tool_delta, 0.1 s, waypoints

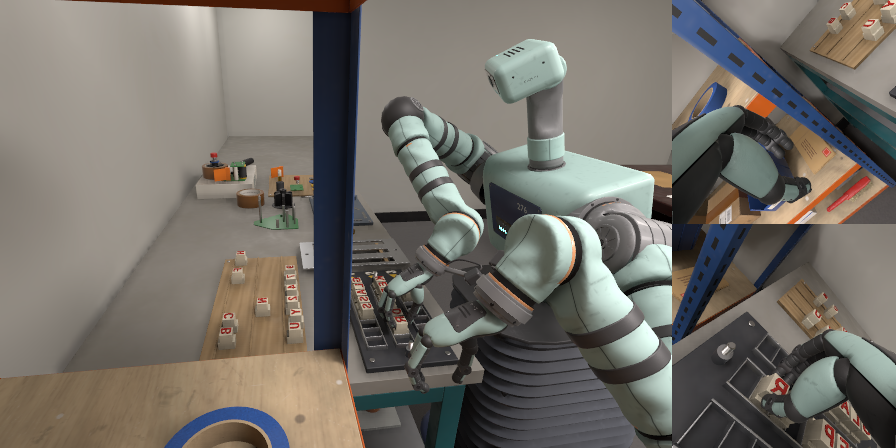R 131 434 595, 0 100 -1, -99 0 -14, 18, tips 13 24 104, 17 54 105, 4 55 105. L 136 349 364, 0 100 0, 99 0 15, 34, tips 13 -16 104, 18 -63 106, 4 -63 105. Base. Camera 470, 1 37 93, 100 -2 0

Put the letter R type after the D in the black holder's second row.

R500500501500499500485t501504499i500498499m500498499 L500500500500500500499t500500500i500500500m500500500 B500500500
